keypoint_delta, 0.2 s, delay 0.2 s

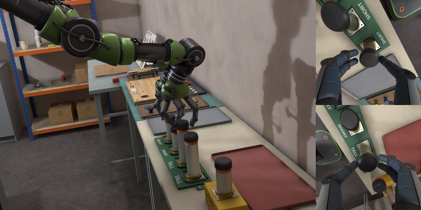R 35 440 1061, 12 99 -2, 99 -12 -10, 46, tips 0 -32 145, 12 31 146, -12 31 146. L -2 492 1255, 4 100 -1, -86 4 51, 47, tips 0 32 145, 12 -31 146, -12 -32 146. Base. Camera 1439, -3 33 94, 99 10 0

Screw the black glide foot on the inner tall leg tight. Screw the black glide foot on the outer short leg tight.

R507499487518498468454501583t500501500i500500500m500500500 L499498497496500433501501578t500501500i500500500m500500500 B500500500
